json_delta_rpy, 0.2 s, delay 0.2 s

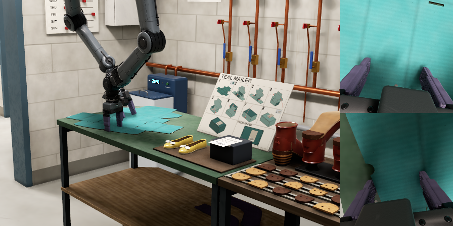R 89 -11 814, 3 1 -100, 97 24 3, 83. L 288 118 819, 12 -41 -91, -96 -27 0, 94. Base. Camera -1323 -1802 1405, 69 69 -23, 71 -71 1

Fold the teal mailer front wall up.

{"right": {"position": {"x": 0.2, "y": 1.4, "z": 2.4}, "rotation": {"roll": 3.1, "pitch": -0.1, "yaw": 3.4}, "grip": 0.88}}
